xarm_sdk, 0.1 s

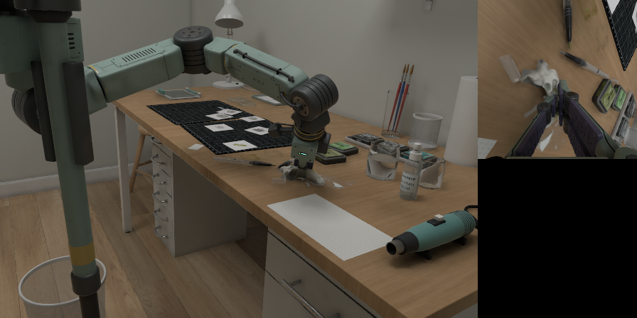R 444 -514 761, 57 7 -82, 82 -9 56, 2. Camera -454 -579 1101, 91 23 -34, 25 -97 4
arm.set_servo_cartesian([444.5, -513.9, 761.0, 145.6, -6.5, 88.2])
arm.set_gripper_position(14)

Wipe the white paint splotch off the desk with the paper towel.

arm.set_servo_cartesian([448.6, -515.7, 761.0, 145.6, -7.2, 88.2])
arm.set_gripper_position(34)
